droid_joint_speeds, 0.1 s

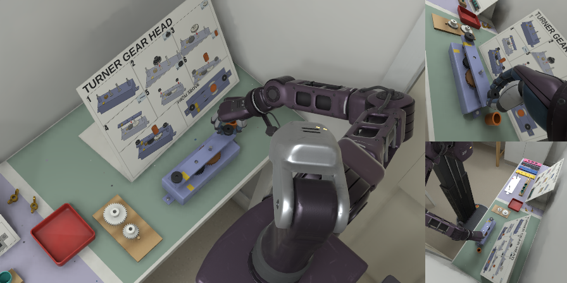R joints 2 66 -34 86 98 -30 -52, 387 -355 104, 1 0 -100, 79 62 1, 20, tips 13 23 104, 20 54 105, 6 56 105, -9 33 51, -18 33 45. Torso joints 851. Base. Camera 2 235 1323, 28 -39 -88, -72 -69 8

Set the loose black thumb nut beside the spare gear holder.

[-0.03, 0.13, -0.03, 0.22, -0.12, 0.07, 0.25, 0.94, 0.001, -0.025, 0.007, -0.002, 0.017, 0.006, 0.000, 0.000, 0.000, 0.001, 0.004, -0.013, 0.000, 0.000, 0.000, 0.000, 0.000, 0.000, 0.00]
